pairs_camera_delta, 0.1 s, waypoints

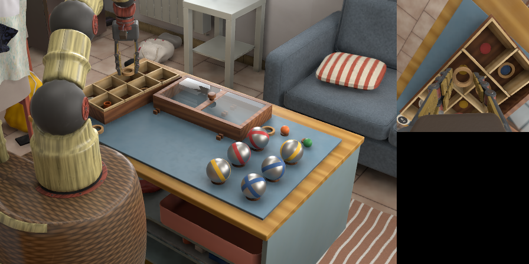R -261 -237 2129, -1 84 54, 100 -2 5, 46. Base. Camera 1045, 0 -84 -54

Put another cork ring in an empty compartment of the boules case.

position x=+2 y=+10 z=+7 rotation rx=-0.1 ry=+0.0 rz=-0.1 grip=-7 | base forward=+0 left=-1 turn_left=+0.0
